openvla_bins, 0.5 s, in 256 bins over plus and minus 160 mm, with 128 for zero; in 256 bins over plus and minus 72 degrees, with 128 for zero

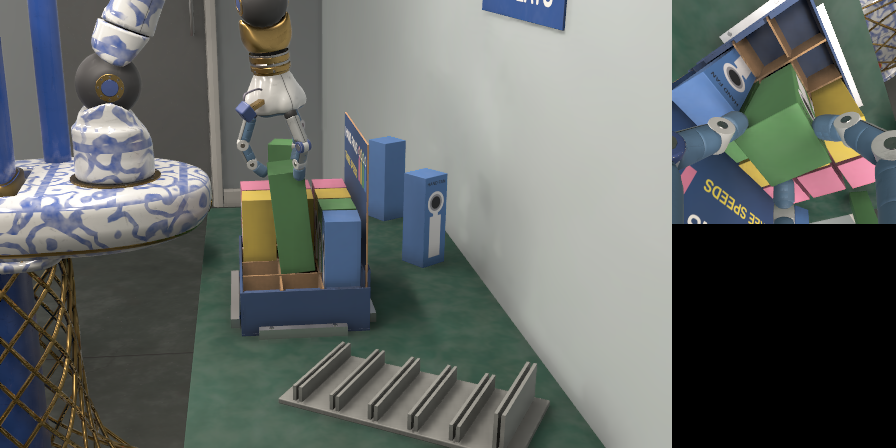R -80 -91 1331, 10 91 41, -59 -28 76, 58, tips 0 -39 147, 29 16 146, -34 20 147. Base. Camera 569, 0 -95 -31

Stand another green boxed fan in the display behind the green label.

138 143 139 124 126 134 77 128 128 128 128 129 129 128 128 128 128 128 128
